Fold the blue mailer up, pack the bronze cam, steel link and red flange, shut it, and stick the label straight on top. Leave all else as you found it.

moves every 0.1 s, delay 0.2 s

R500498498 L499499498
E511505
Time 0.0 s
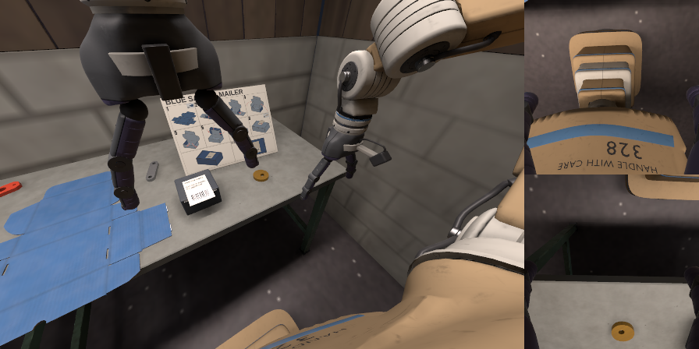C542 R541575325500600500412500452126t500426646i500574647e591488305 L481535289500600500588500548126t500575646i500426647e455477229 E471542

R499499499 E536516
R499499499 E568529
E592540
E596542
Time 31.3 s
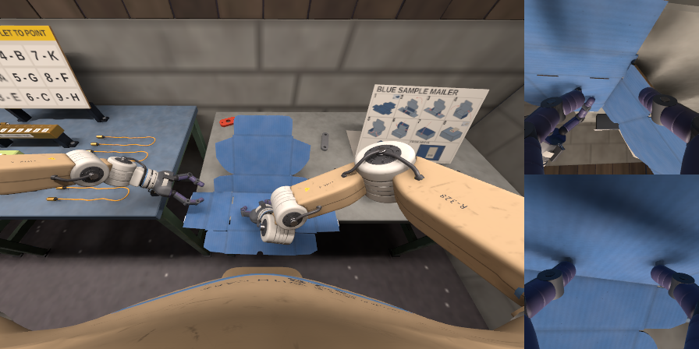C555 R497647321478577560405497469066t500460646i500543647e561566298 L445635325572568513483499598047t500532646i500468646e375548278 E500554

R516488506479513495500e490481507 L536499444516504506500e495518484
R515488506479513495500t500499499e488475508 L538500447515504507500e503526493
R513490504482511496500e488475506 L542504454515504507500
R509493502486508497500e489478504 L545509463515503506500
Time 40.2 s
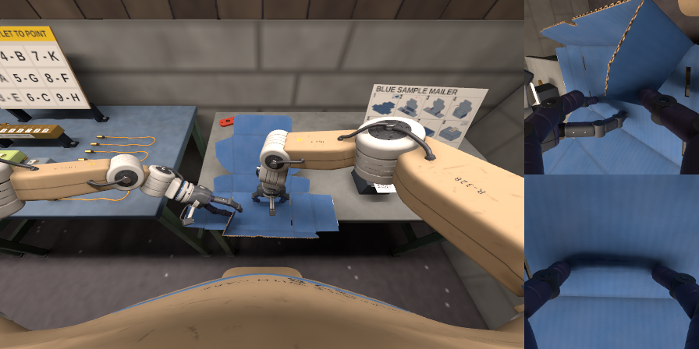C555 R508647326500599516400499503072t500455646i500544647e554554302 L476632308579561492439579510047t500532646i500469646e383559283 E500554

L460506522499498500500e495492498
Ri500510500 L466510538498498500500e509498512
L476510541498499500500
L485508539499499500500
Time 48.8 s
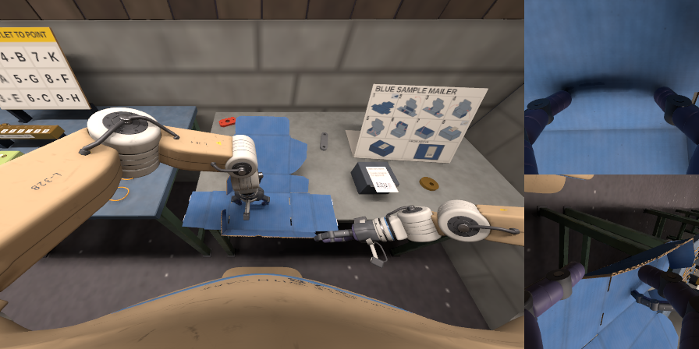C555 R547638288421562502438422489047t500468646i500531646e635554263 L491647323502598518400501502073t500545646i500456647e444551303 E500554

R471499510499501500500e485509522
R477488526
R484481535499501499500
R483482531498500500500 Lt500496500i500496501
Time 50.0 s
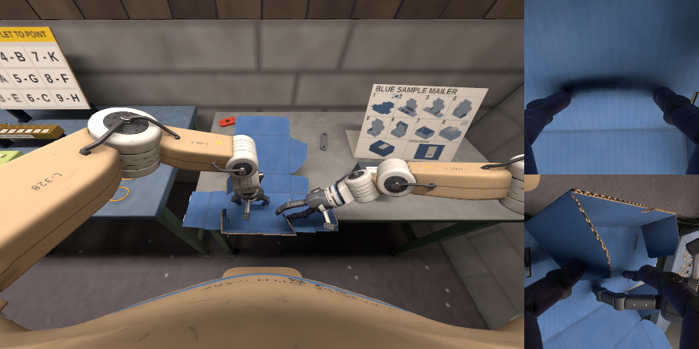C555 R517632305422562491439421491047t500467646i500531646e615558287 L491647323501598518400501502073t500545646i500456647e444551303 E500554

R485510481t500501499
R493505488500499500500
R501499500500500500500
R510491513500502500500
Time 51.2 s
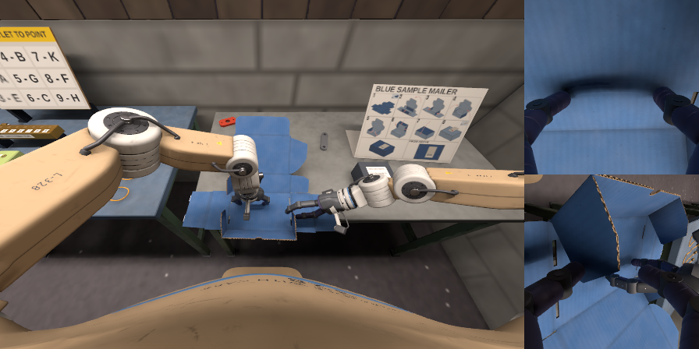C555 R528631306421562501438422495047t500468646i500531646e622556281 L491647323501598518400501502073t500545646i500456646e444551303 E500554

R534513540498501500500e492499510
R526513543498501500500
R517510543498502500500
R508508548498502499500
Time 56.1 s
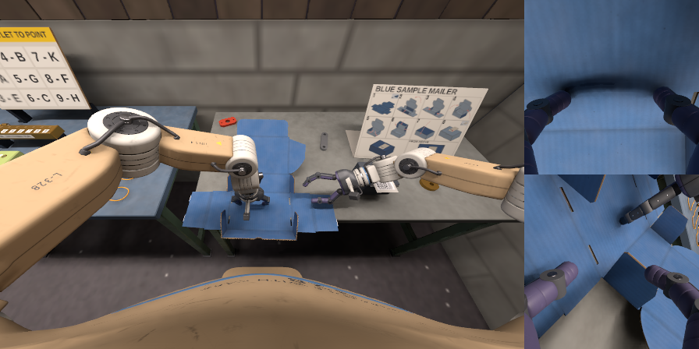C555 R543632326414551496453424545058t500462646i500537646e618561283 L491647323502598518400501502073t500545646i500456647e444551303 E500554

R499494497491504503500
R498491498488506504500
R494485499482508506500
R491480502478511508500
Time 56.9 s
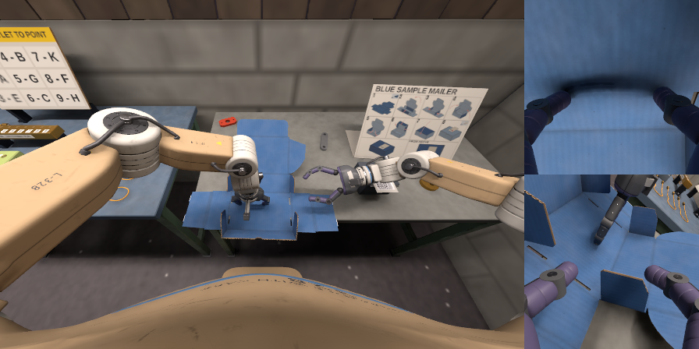C555 R540624326406535497478448582058t500462646i500537646e618565280 L491647323501598518400501502073t500545646i500456647e444551303 E500554

R481502510478511507500 Li500495500
R477505513475513508500
R475507514473514510500
R475508514473514510500 Li500496501
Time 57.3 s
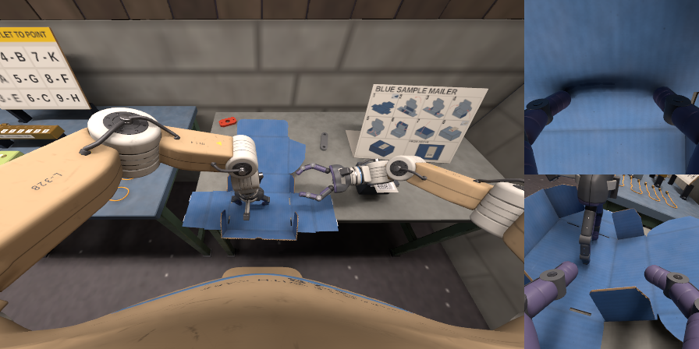C555 R532624331403524502496476597058t500462646i500537646e613571280 L491647323501598518400501502073t500545646i500456646e444551303 E500554

R475508514473514509500
R475508514473514509500
R484504509482510506500
R493501503
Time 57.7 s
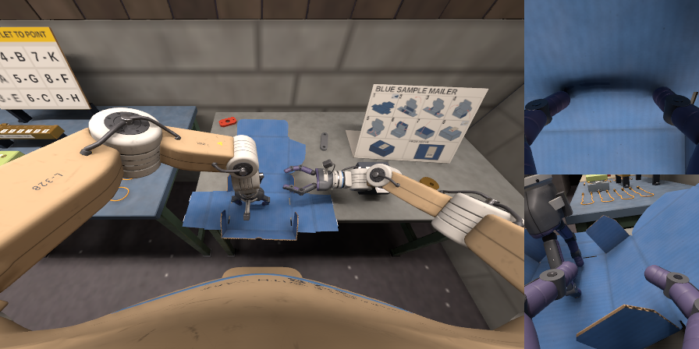C555 R522627338402513514516518597058t500462646i500537646e603582280 L491647323501598518400501502073t500545646i500455646e445551303 E500554

R498499500499501500500
hold
R500499499 Li500496502
R501502498498500500500
R502506497496500500500
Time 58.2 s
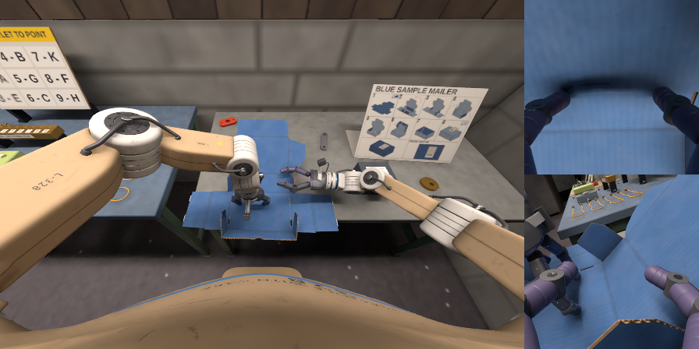C555 R519628339402511518521530593058t500462646i500537646e599585279 L491647323501598518400501502073t500545646i500455646e445551303 E500554

R501505498496499500500 Li500496502
R500501498
R500499497500499500500
R501499496501498500500 Li500496501
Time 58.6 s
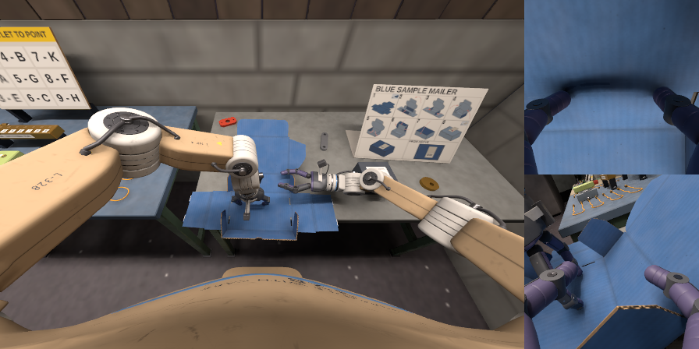C555 R520630339402512517520535592058t500462646i500537646e597585280 L491647323501598518400501502073t500545646i500456647e444551303 E500554

R501498491504494500500
R502496484508490499500
R503496480509488499500
R503496480508489499500
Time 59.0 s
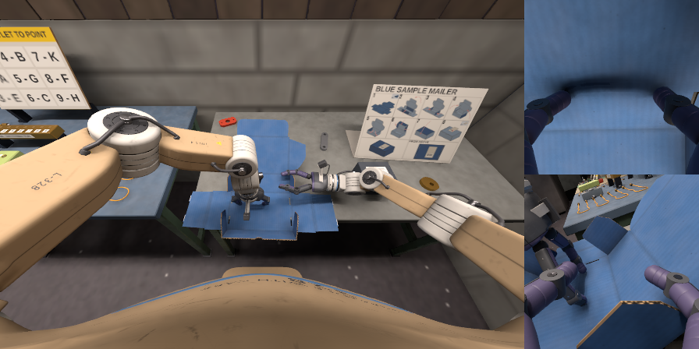C555 R520630337402511513516533593058t500462646i500537646e597584281 L491647323502598518400501502073t500545646i500456647e444551303 E500554

R502496479506493499500
R499497477504498499500
R499498476i500500501e520505481 Lt500497501
R499499477499500500500e516504484
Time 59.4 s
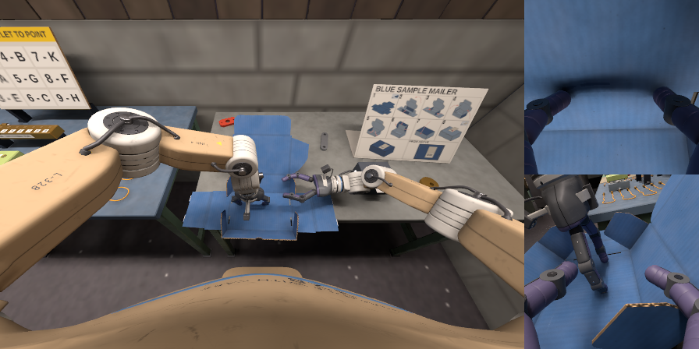C555 R522629328401512501503521598059t500462646i500538646e601581282 L491647323502598518400501502073t500545646i500456647e444551303 E500554

R499501477496499501500e510505486
R498502478495500501500e508506486 L499506498
R498501484496500501500 L502489493499499499500
L504466486498498497500t500497500
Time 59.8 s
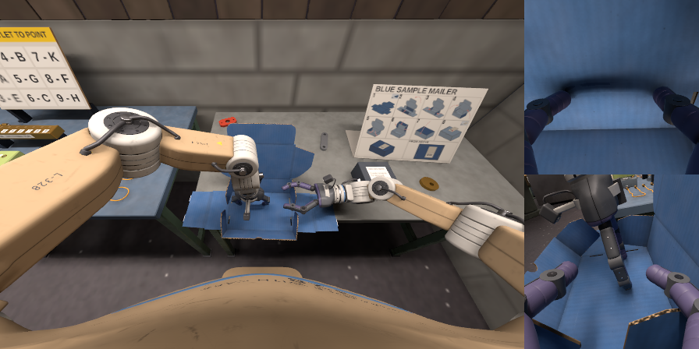C555 R521629319401512500503521598060t500462646i500538647e608583274 L491647323501598518400501502073t500545646i500456647e444551303 E500554

R499499498499500500500 L504457484499498496500t500501499i500501499e490475506
Ri500500499 L503463483499498497500t500502499i500503499e496473504
L503475480499498498500t500503500e500479502
L504482474498499497500e502483501
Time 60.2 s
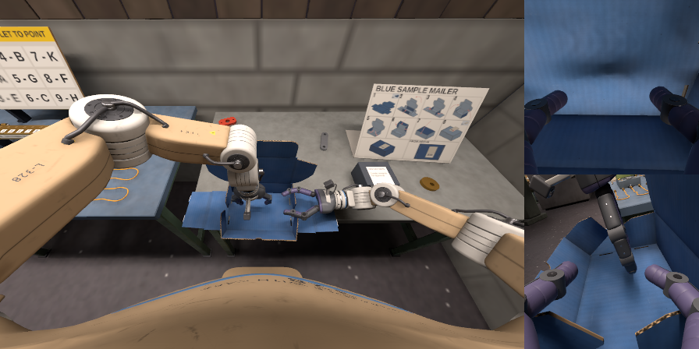C555 R521630315401512500503525597059t500462646i500538647e609584270 L492636318504599517400504500073t500542647i500453648e441545304 E500554

L505484463498498497500t500501500e505483500
L507484453498498496500e509483499
L511491447498497493500e512490498
L514502447497496489500e510505497
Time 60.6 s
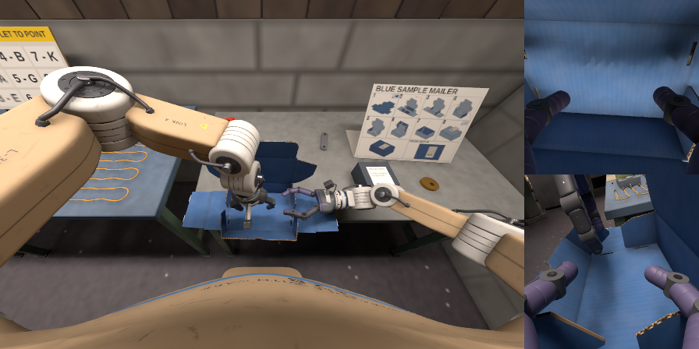C555 R521630315401512500503525597058t500462646i500537646e610584270 L495627307508598515400509497074t500545646i500455647e442536305 E500554

L513508454497496489500
L512509464498496490500
L509508477499497493500
Ri500501501 L507508487499499495500e499518499
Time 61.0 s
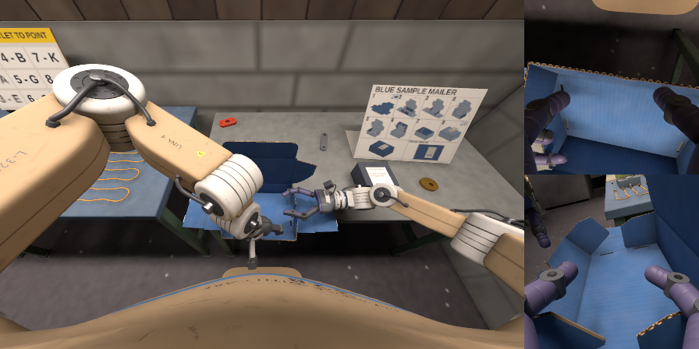C555 R521630315401512500503525597059t500462646i500537646e609585271 L501628286520597513403522492074t500545646i500455647e447538304 E500554

L508512494499499495500e493522500
L509517498499498494500
L508517502500498494500
L507515504500498494500
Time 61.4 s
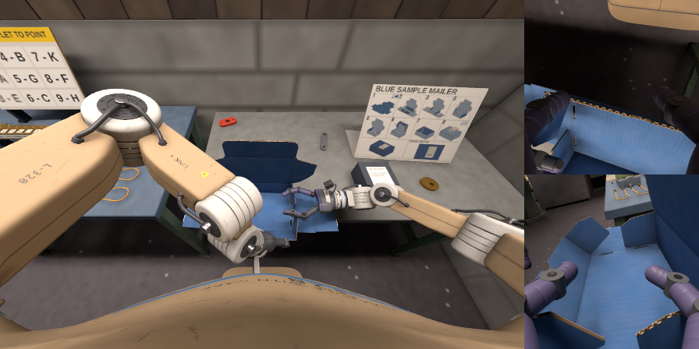C555 R521630315401512500503525597059t500462646i500538647e609584271 L505632280529595513405530488074t500545646i500455647e448545303 E500554

L504510507
L503506509500500498500
Ri500500499 L502503516
L501501522
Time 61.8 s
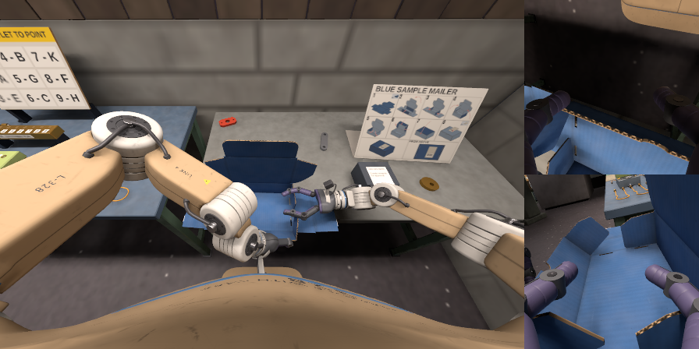C555 R521630315401512500503525597059t500462646i500538647e609584271 L509639282535593513408536485074t500545646i500455647e444553302 E500554

L500499523i500501500
L499498521
R499501497506500500500i500501500 L499499512
R499505496513500500500 L499499504
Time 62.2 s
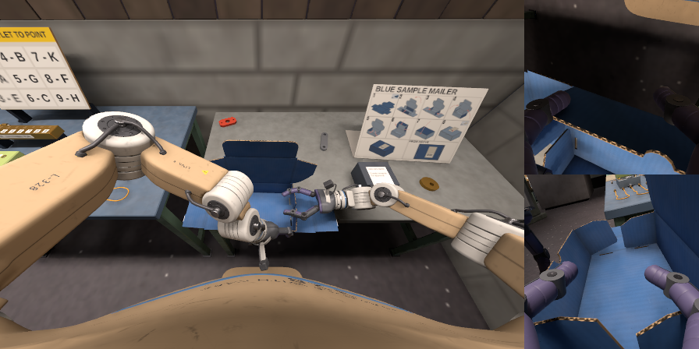C555 R521630315401512500503525597058t500462646i500537646e609584271 L510640290535593513408537486073t500545646i500455647e440553303 E500554

R499506496514500500500
R499506496511500500500
R499506497508500500500
R499507498506500499500
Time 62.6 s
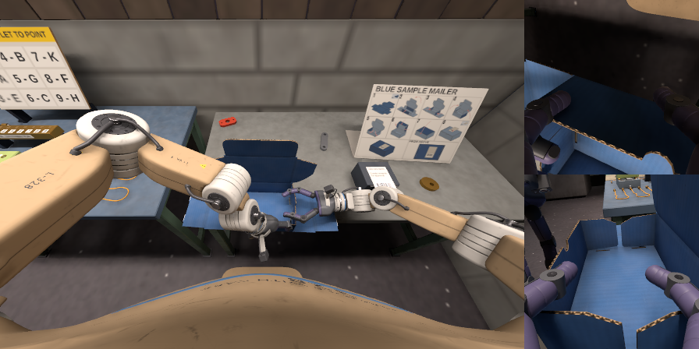C555 R521632314401512502503511599059t500462646i500538646e610585270 L510640294536593513408537486073t500545646i500456647e438553303 E500554

R499506499503500499500
hold
Ri500501501
R500505498501500500500t500499500
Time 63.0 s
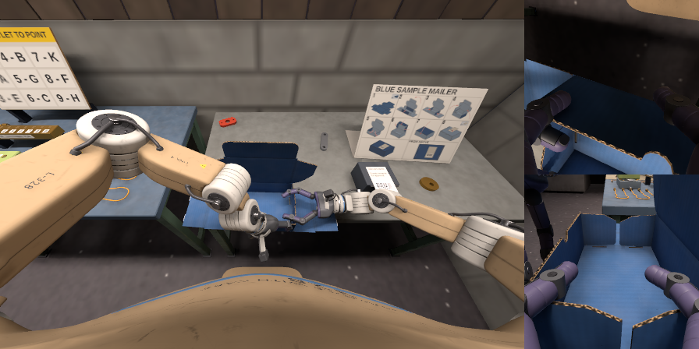C555 R521633314401512502503501600058t500462646i500537646e609585270 L510640294536593513408537486073t500545646i500456647e438553304 E500554

hold
R500505497
Ri500502500
Rt500498500
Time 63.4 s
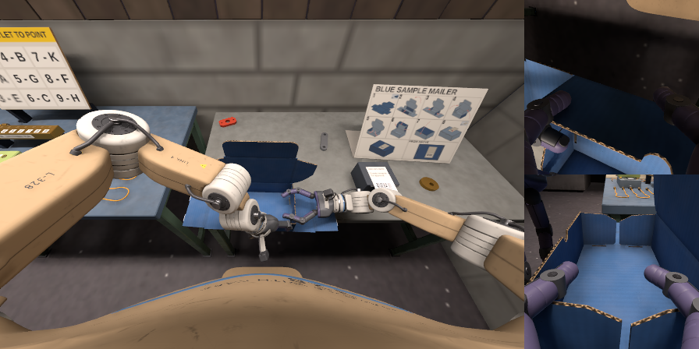C555 R521633314401513502502501600058t500463646i500537647e609585270 L510640294535593513408537485073t500545646i500456647e439553304 E500554

L498499499
Ri500502499
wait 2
Ri500503500
Rt500498501 L497499495
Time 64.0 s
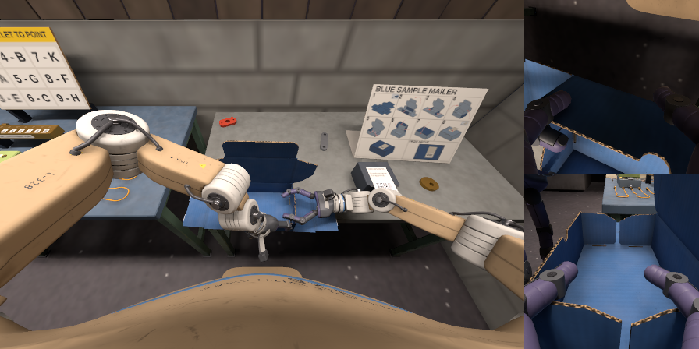C555 R521633314401513502502501600058t500462646i500537647e609585270 L510640294536593513408537485073t500545646i500456647e438553304 E500554

L492500485
L480502481502500499500t500510500i500490500e489502501
Rt500499500 L459505489506500499500t500520500i500480500
L443506498509501498500t500517500
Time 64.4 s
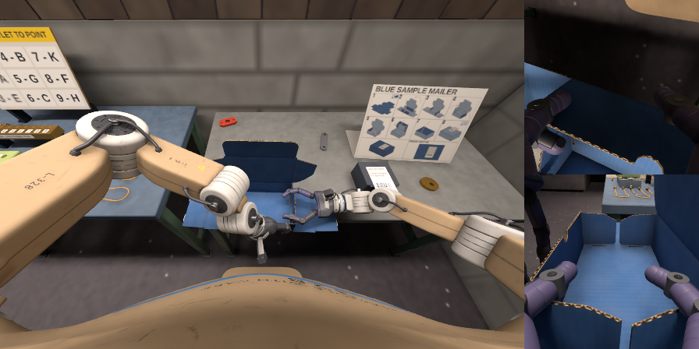C555 R521633314401513502502501600060t500461646i500538647e609585270 L508640291536593513408537485073t500545646i500456647e438553303 E500554

L437507501509501498500t500510499
L437508500510501498500e417513476
L440507500510501498500t500501500
L439507500510501498500
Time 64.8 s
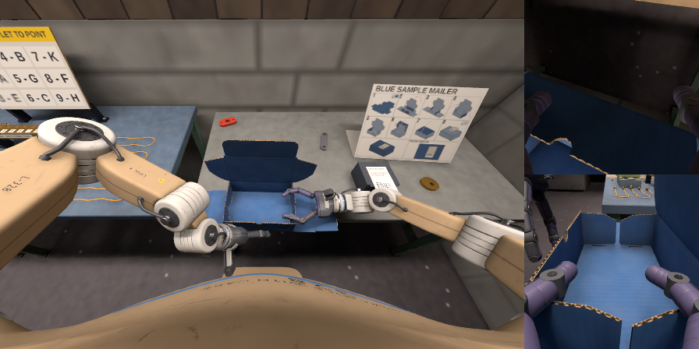C555 R521633314401513502502501600060t500461646i500538647e609585270 L487643289538590523409541491110t500564646i500437647e416556302 E500554

L440507502512500498500e416519419
Rt500499499 L438508504514498498500e432514411
L435510504517496499500e452505418
L438511505518495499500e472499438
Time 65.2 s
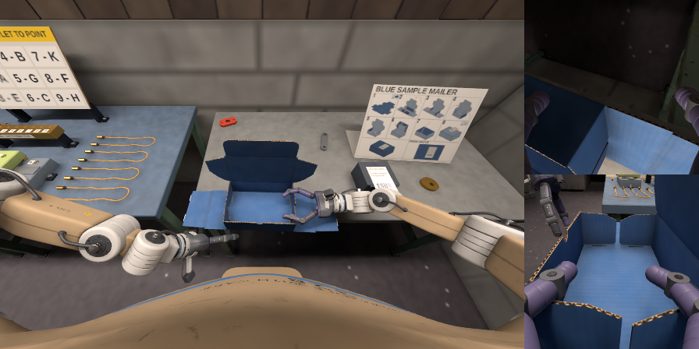C555 R521633314401513502502501600060t500461646i500538647e610585270 L462646289540585535410544497112t500565646i500436647e380563278 E500554

Rt500499500 L442511505517494500500e484497458
Ri500501500 L452510503515494500500e493501475
L467510502512494500500e501509487
L482515501511493501500
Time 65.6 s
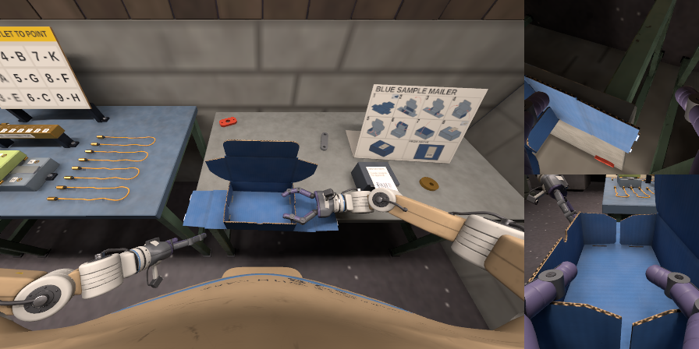C555 R521633315401513502502501600060t500462645i500538647e610585271 L435651292537575555410544501112t500565646i500436647e365563251 E500554

Rt500499501 L487527501512488503500
L489532505513485503500
L496519519509489502500
L501502528503496500500
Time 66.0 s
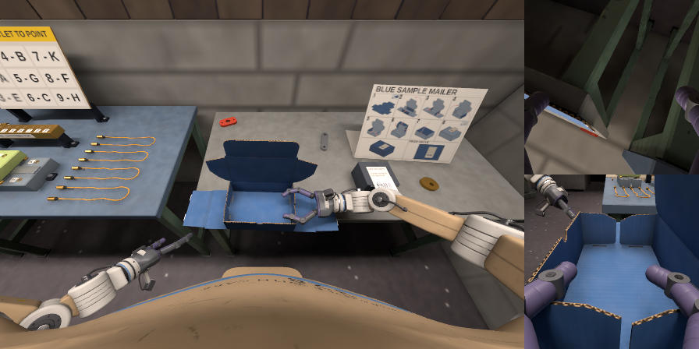C555 R521633315401513502502501600060t500461646i500538647e610585271 L423659293528565571409542498112t500565646i500436647e369572247 E500554

L502486521500503498500
Rt500500501 L502475510499506496500t500499500i500501500
Rt500500501i500501500 L503468505499508494500
Rt500500499 L506465505498509491500t500498500i500501500e481464502
